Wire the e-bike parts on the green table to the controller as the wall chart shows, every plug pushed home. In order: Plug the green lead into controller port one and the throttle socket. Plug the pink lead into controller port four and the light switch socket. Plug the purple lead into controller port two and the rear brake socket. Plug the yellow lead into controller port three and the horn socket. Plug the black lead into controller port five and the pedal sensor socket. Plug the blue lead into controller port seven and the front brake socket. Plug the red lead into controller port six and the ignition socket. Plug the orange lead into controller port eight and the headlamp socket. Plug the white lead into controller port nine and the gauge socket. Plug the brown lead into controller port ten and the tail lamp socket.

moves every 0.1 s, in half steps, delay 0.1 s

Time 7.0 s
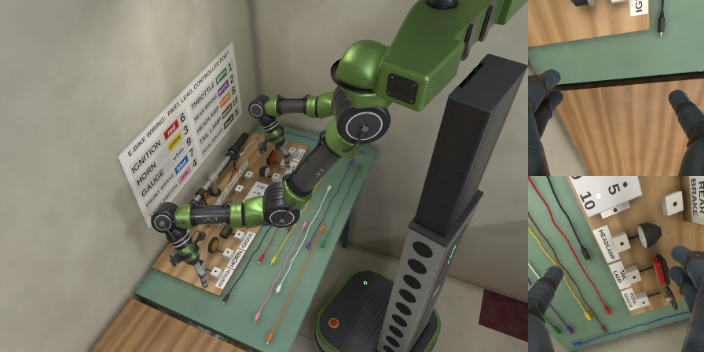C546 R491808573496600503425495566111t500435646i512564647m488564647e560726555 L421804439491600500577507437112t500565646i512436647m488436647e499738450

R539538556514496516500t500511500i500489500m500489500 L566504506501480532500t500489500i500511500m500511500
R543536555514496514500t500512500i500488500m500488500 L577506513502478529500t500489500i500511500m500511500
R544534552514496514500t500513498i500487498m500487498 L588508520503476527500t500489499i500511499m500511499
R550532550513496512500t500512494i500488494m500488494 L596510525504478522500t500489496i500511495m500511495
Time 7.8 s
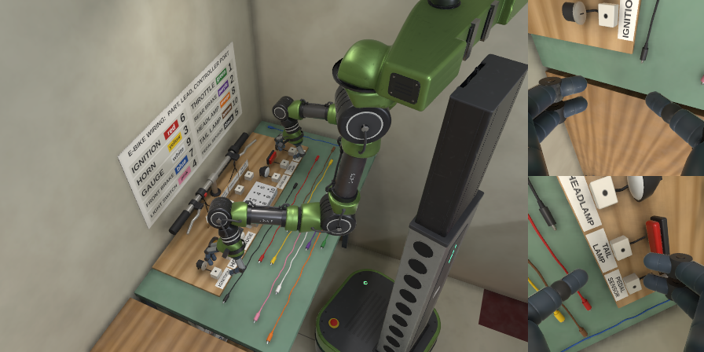C546 R505820590480596517424474560053t500464635i512534636m488534636e578739554 L446807444462592496584533456057t500538638i512464638m488464638e539752450

R564526537513494506500t500510498i500490498m500490498 L594518543505488507500t500490497i500510498m500510498
R567526533512494504500t500511499i500487499m500487499 L593520545505490502500t500489499i500513499m500513499
R570524528512494504500t500505499i500497499m500497499 L593520545t500487500i500512500m500512500
R571522526511494502500t500506497i500496498m500496498 L593520545504496499500t500497499i500502499m500502499
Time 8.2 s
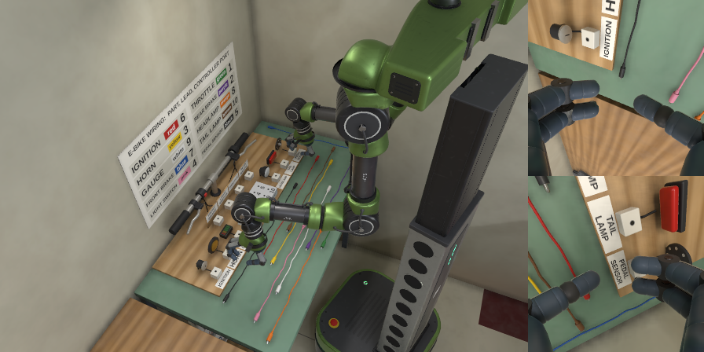C546 R517825598476594523423466555025t500478630i512520631m488520631e588744552 L463811452458591495586537464027t500523630i512479631m488479631e556752449

R573522521511494500500t500503500i500497500m500497500 L591522548504498499500t500491496i500506498m500506498
R573520519510494499500t500504501 L590522549504500499500t500498499i500501499m500501499
R576520515510494499500t500503501i500496501m500496501 L590524551503502497500t500492497i500507498m500507498
R575518514510494499500t500503499i500498500m500498500 L588524549502506495500t500500502i500502501m500502501
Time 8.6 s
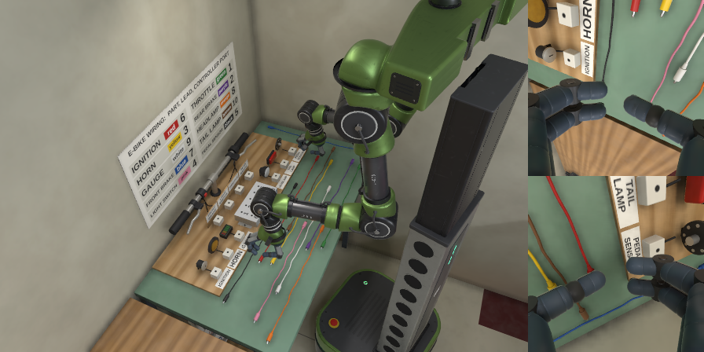C546 R528829601474593528422463550018t500482629i512517630m488517630e597748549 L478814460459591496586537466015t500516628i512484629m488484629e567750444

R575518509509494497500t500509494i500493497m500493497 L588524551501508496500t500497500i500502500m500502500
R576516505509492495500t500503499i500498499m500498499 L586524550501512496500t500493496i500506498m500506498
R577516500509492495500t500506497i500496498m500496498 L587526552501514496500t500501501i500500501m500500501
R577514500506494494500t500496504i500502502m500502502 L586528550500516494500
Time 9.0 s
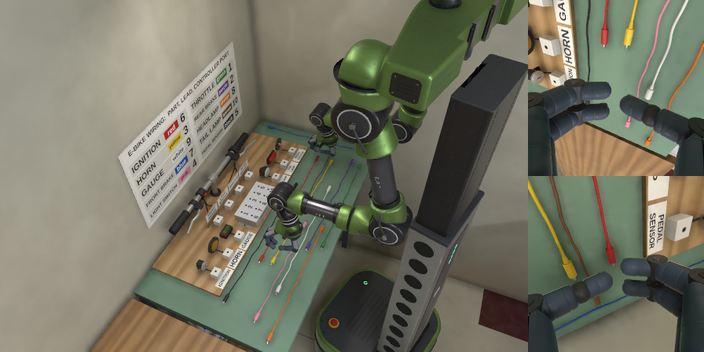C546 R541832603475592531419462545007t500488627i512513629m488513629e606750544 L493818469461592497585535462005t500510626i512488629m488488629e574748436

R578514498506494494500 L586528552498518494500
R576514494506494492500t500496503i500502502m500502502 L587530552498520494500i500498501m500498501
R578514491506494492500 L585530553498522494500
R574510488504494492500 L584532551496522495500
